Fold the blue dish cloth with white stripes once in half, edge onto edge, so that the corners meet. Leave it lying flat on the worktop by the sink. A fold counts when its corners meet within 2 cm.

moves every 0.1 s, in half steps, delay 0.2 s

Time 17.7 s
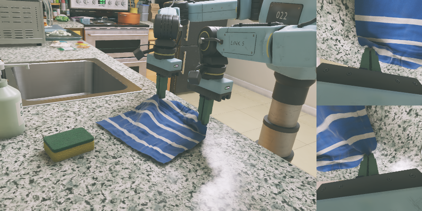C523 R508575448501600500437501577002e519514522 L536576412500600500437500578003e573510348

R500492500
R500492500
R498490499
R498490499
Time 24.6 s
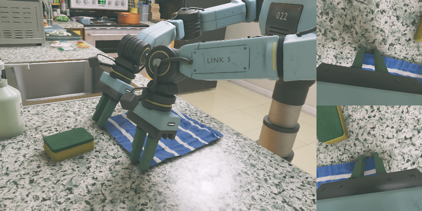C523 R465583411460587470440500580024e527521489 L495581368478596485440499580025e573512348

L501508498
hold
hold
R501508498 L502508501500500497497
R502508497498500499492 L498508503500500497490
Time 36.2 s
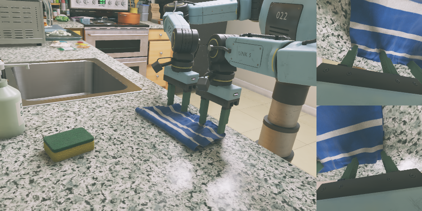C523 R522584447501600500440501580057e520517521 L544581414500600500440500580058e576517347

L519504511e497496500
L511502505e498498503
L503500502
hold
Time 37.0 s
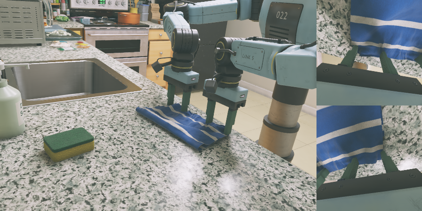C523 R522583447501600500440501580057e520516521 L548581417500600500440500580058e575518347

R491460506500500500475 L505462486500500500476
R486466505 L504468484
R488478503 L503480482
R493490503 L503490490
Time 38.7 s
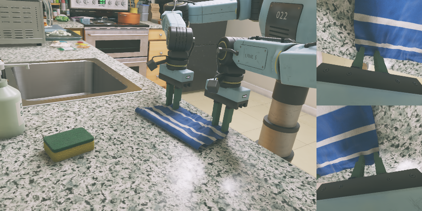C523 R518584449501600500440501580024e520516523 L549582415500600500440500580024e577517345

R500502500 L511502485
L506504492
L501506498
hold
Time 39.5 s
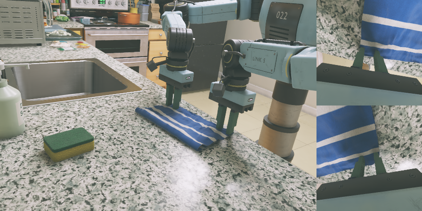C523 R518584449500600500440500580024e520516523 L552583412499600500440500580015e580518343

hold
hold
hold
R502504497 L499504502
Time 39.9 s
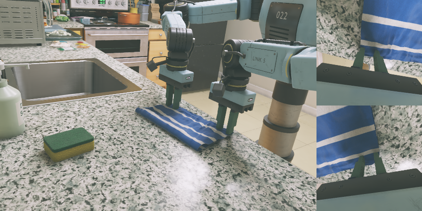C523 R518584449500600500440500580024e520516523 L552582412499600500440500580024e580518343

R504504495500500500492 L498504503500500500493
R504504495 L495504504
R504504495500500500491 L495504504500500500494
R504504495 L496504505
R504504495500500500495 L496504505500500500494
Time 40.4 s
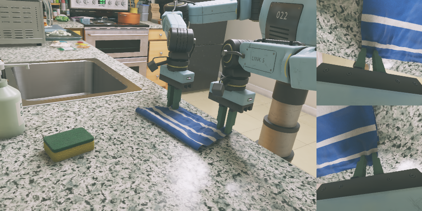C523 R519584448500600500440500580011e520516522 L551582412499600500440500580012e579518344

R505504494498500499495 L495504506501500498494
R504504495 L496504505
L498504503500500500500
hold
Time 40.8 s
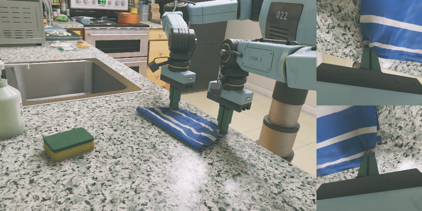C523 R519584447500600499440501580003e520517521 L550582413500600500440500580003e578518345

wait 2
R501500498 L500500500
R501498498 L500498500
R500498500
L500498500
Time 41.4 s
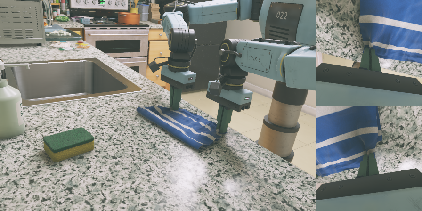C523 R520584447501600499440501580003e520517521 L550582414500600500440500580003e578518345

hold
hold
R498484499 L497484498
R497464498 L494464498
R490438493 L487440493
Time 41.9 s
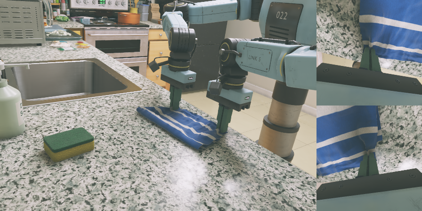C523 R520582447501600499440501580003e519516521 L550581413500600500440500580003e578517344

R481424486 L479428488
R471432479 L465434477
R464450474 L455450470
R461458472 L450458467
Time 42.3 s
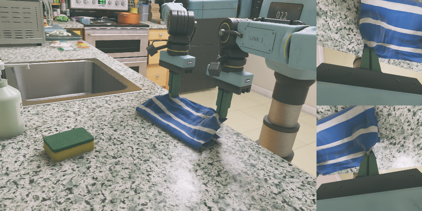C523 R515568444500600499440501580003e518509519 L546567411499600500440500580003e578510343

R459460471 L451462465
R461466469 L451466465e502474497
R459472468e503488458 L451474465
R455476467 L448476463
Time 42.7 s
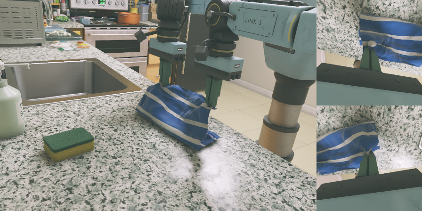C523 R507560438501600499440501580003e519504512 L535559404500600501440499580003e579505342

R455482467 L448480463498500499500
R445484460 L439484458e489484509
R445498460502500501500 L437500457
R469518478 L464518474
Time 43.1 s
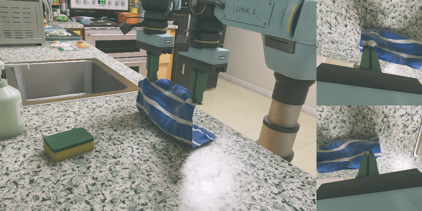C523 R496556430501600499440501580003e520502501 L523554395500600500440500580003e577503343

R502536501 L500536500
R530554524 L530552524
R543560533 L544560534
R535550527 L539550528
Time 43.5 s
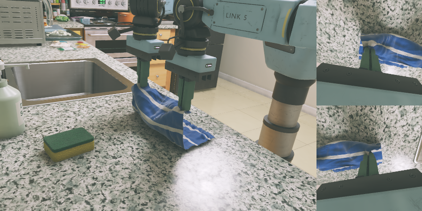C523 R495562429500600500440500580003e521505499 L521561394500600500440500580003e577506344

R523530516 L524530518
R511512508 L510512510
R505504504
L500500500
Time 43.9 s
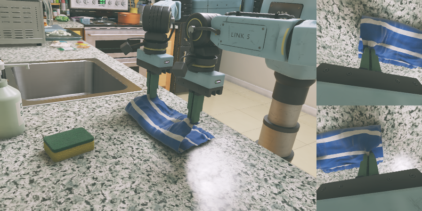C523 R501570434500600500440500580003e520509506 L527568398500600500440500580003e578510343

hold
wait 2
R513518512 L515518513
R526538521 L530538527
R533548529 L539548535e500522503
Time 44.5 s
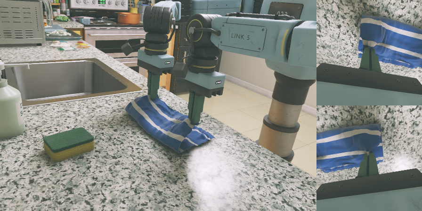C523 R501570434500600500440500580003e520510507 L527569399500600500440500580003e578511343

R533546526 L537544534e499520504
R528538523 L532536528e498514503
R520526517 L525526520e499516504
R511516508 L513516512e500512503
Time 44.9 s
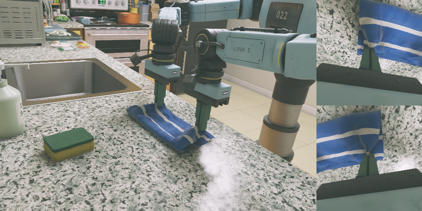C523 R508580440500600500440500580003e520515513 L535578405500600500440500580003e577515345

R503510502 L502510504e500504500
R500508500 L498508499
R498504499 L497504498
hold
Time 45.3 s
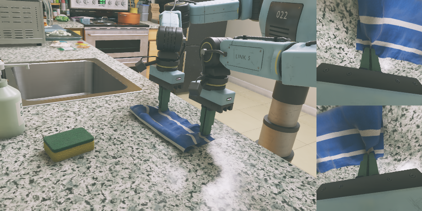C523 R510583441500600500440500580003e520516514 L537582407500600500440500580003e577516345

hold
hold
R496502502 L502502497
R495502504500500500510 L504502495500500500510
R495502506 L505502494
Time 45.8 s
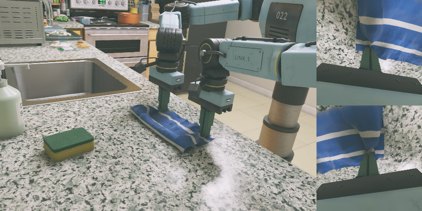C523 R510583441500600500440500580003e520516514 L537582407500600500440500580003e577516345

R495502506500500500513 L505502494500500500515
R495502506 L505502494
R495502506500500500507 L506502492500500500506
R494502508 L506502492
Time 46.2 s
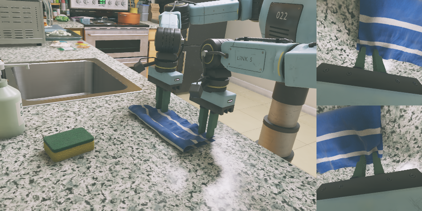C523 R509584442500600500440500580019e520516515 L538582406500600500440500580020e579516344

R495500506 L504502495
R496492505 L502492497
R496478502500500500514 L501478496500500500515
R493454493 L492456494
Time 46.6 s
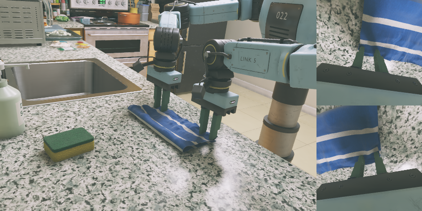C523 R508583444500600500440500580026e520516516 L539582405500600500440500580026e580516343

R487438483500500500519 L477440491500500500518
R466444461 L448444477
R449460441 L418462463
R446492431 L410492457
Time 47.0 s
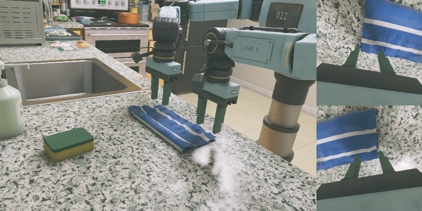C523 R506573441500600500440500580058e519510512 L536572403500600500440500580058e579511342

R450522437 L419522462e472502525
R466550461 L448550477
R484564481 L473564490
R495556494 L492556497
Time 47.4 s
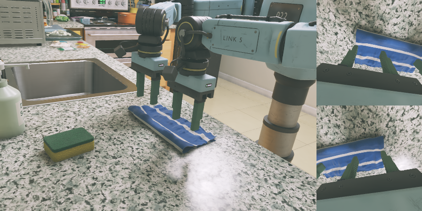C523 R495573428501600500440501580058e523512496 L518572395500600500440500580058e574511347

R498536499 L498536499
R500516500 L502516501
hold
hold
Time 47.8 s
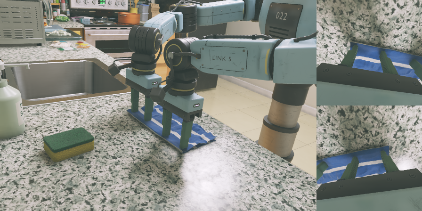C523 R493583427500600500440500580058e524516494 L516582394500600500440500580058e574515348

hold
R497476500 L500478500
R498448503500500500516 L503448500500500500516
R509422519 L521422505
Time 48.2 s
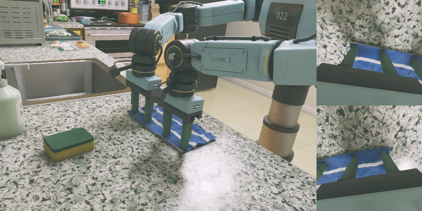C523 R493582427500600500440500580058e524515494 L516580394500600500440500580058e574515348

R525414538500500500523 L544412514500500500525e515454479
R535422555 L559420520
R540440558 L564438521
R526466539 L542466513
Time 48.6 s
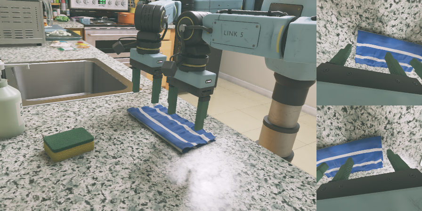C523 R497565434500600499440500580088e520507505 L524563397499600500440500580088e577507343

R511488513 L516490504
L500500500
hold
hold
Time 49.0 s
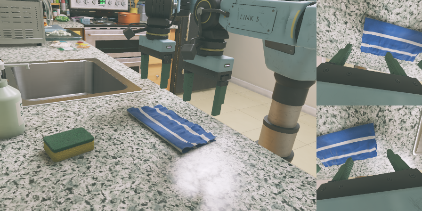C523 R501560438500600500440500580088e519505511 L530559398499600500440500580088e579505342

hold
hold
hold
hold
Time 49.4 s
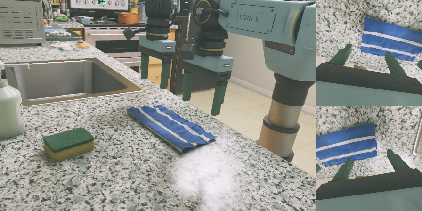C523 R501560438500600500440500580088e519505511 L529559399500600500440500580088e579505342

hold
hold
hold
hold
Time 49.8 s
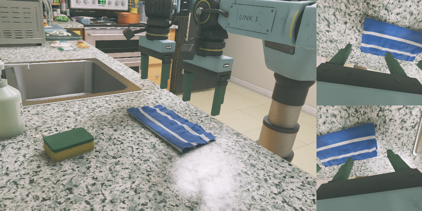C523 R501561438500600500440500580088e519505511 L529559399500600500440500580088e579505342

hold
hold
hold
hold
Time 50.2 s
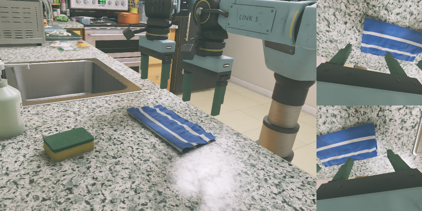C523 R501561438500600500440500580088e519505511 L529559399500600500440500580088e579505342

done
